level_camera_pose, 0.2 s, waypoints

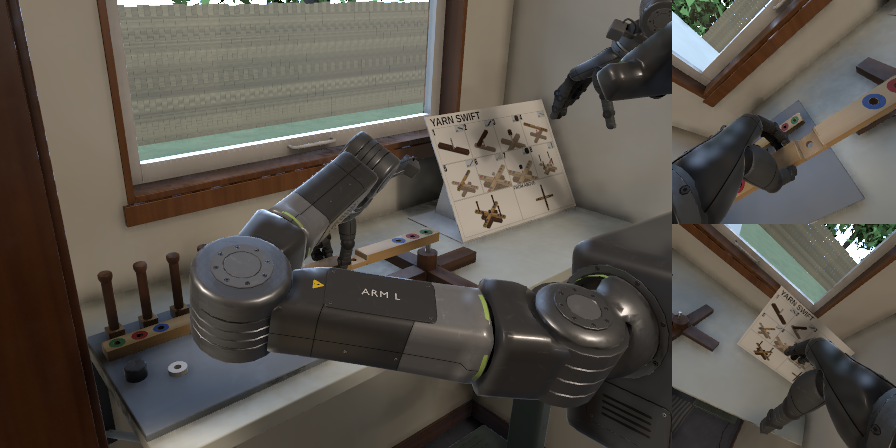R 479 223 1097, 0 100 0, -59 0 81, 96, tips 15 -12 123, 21 106 124, 4 106 125, -13 107 122, -28 104 102. L -7 410 843, 2 100 1, 60 0 -80, 26, tips 15 -26 124, 23 -67 125, 6 -67 125, -10 -43 56, -22 -42 51. Base. Camera 1406, 0 37 93, 100 1 0
R620556524500600500441500581096t500500500i500500500m500500500r500500500l500500500 L498603461502600501560500420026t500500500i500500500m500500500r500500500l500500500 B500500500

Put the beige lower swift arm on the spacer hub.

R620556524500600500442500581096 L517600480500600501561501421011t503468487i498516495m499517493
